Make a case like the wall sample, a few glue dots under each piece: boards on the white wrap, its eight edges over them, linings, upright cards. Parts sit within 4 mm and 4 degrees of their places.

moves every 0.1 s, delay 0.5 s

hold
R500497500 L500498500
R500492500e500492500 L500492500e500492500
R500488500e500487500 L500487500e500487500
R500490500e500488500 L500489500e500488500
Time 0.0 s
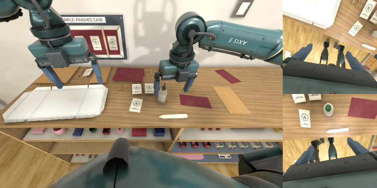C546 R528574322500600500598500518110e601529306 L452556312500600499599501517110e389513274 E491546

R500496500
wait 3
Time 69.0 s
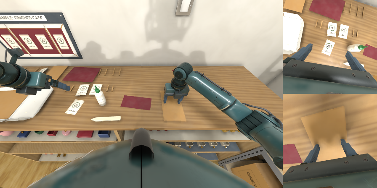C548 R542623338501600502600499499070e595582287 L407581328499587550600500501110e365537239 E500548

R487506467e506498497
R489506469e504500497
R490507473e502504495
R493507479
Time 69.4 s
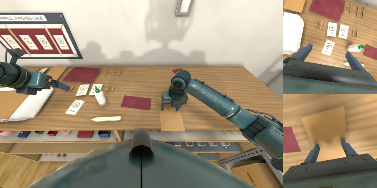C548 R537623326501600502600499499070e598583284 L407582328499587550600500501110e365537238 E500548

R495507486498499500500
R497507491
R499506494
R499503496
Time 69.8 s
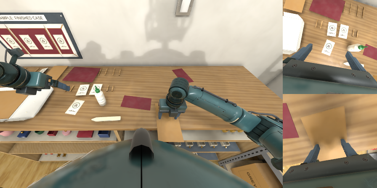C548 R533622315501600502600499499070e599582283 L407581328499587550600500501110e365537238 E500548

R500498497e503494503
R500490498e505486508
R500482499e505482511
R500483499e504484510
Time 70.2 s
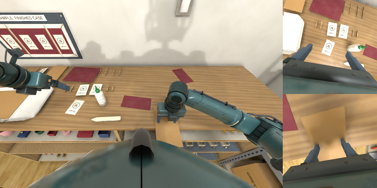C548 R531622311501600501600499500070e599583283 L407581328499587550600500501110e365537238 E500548

R500488500e503488507
R500494500
hold
hold
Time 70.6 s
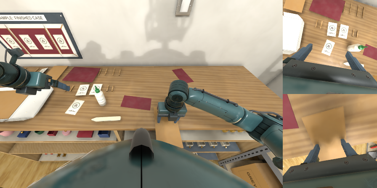C548 R531620310501600500600499500070e600580284 L407581328499587550600500501110e365537238 E500548

hold
hold
R501500500500500500540e502496501 L507503498499500500500
R503500499e504493501 L517506495498500500500
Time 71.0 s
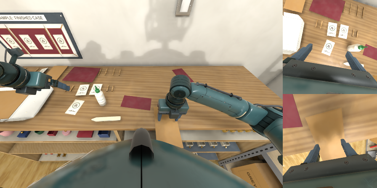C548 R531615310501600500600499500070e601575287 L407581328499587550600500501110e365537238 E500548

R506500498e508492499 L530510491495500501500
R509500497e510491497 L540514488493500501500
R513499496500500499500 L548516487492500501500
R515499494500500498500 L550517486492499502500
R518499493500500498500 L550517485492499502500
R521499492500500498500 L551517484492500501500e528524551
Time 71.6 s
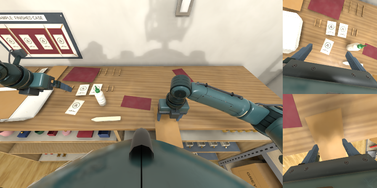C548 R532615310501600500600499500083e602574287 L411583327500587549600500501110e365538240 E500548

R522499492500500498500 L552517484491500501500e533522551
R522499492500500498500 L551517485491500501500
R522498492500500498500 L551517485492500501500e541516545
R522498492500500498500 L550516484492500501500e542504542
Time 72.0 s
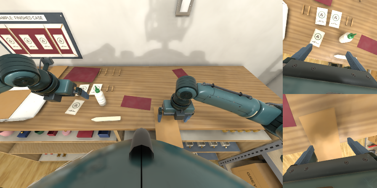C548 R538615308503600500600497500110e608570284 L432590320496593537600503501110e372551264 E500548

R522498492500500498500 L550516485492499501500e544492541
R522499492500500498500 L551516485492499501500e546484539
R519499493 L550516485492500501500e551489533
R516499494500500498500 L549515484492500501500
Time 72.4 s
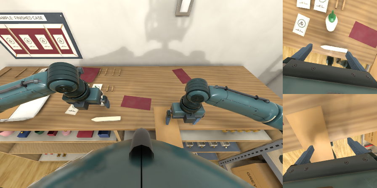C548 R546614305505600501600495500110e614568279 L452596314495596527600505501110e384558280 E500548

R513499495 L548515485492500501500
R510500496 L544514486492500501500e547506513
R507500498 L533511489494500500500e534497509
R504499499 L522507494497500500500e521497505
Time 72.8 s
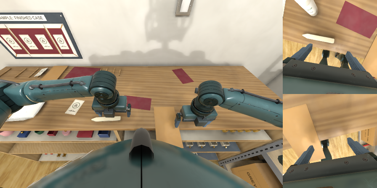C548 R556613301508600501600492500110e621563272 L473603308492599515600508502110e403556298 E500548

R502499499 L510503497e510499502
hold
hold
hold
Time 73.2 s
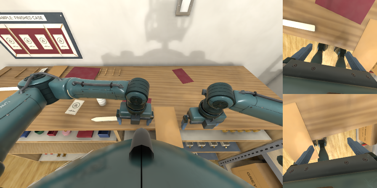C548 R562613299510600501600490500110e624560267 L494610301489599503599511501110e425559307 E500548

hold
R500506500500501499500 L499506499
R500513499 L498513497500501500500
R500516498499501500500 L497517497
